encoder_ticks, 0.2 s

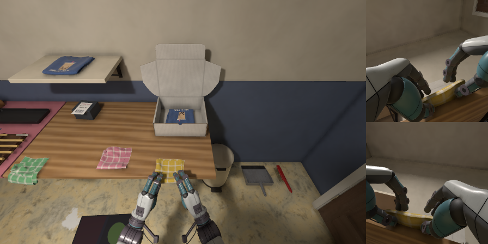R joints 4 7 -21 86 -7 53 11, 535 21 793, 87 50 -6, 5 2 100, 27, tips 22 51 153, 30 97 155, 6 98 155. L joints 0 14 -15 89 2 54 7, 535 109 792, 93 -37 -6, -5 4 -100, 23, tips 22 -42 153, 29 -85 155, 6 -85 154. Torso joints 524. Base. Head 0 43. Camera 165 0 1504, 73 0 -68, 0 -100 0
2090,2124,1814,3025,1965,2649,2169,27,22,51,153,30,97,155,6,98,155,2052,2203,1876,3058,2070,2666,2127,23,22,-42,153,29,-85,155,6,-85,154,524,0,0,2048,2047,2538

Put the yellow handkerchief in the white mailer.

2090,2124,1814,3025,1965,2649,2169,24,22,55,153,30,97,155,5,99,155,2052,2203,1876,3057,2070,2666,2127,16,22,-45,153,30,-80,155,6,-80,154,524,0,0,2048,2046,2538
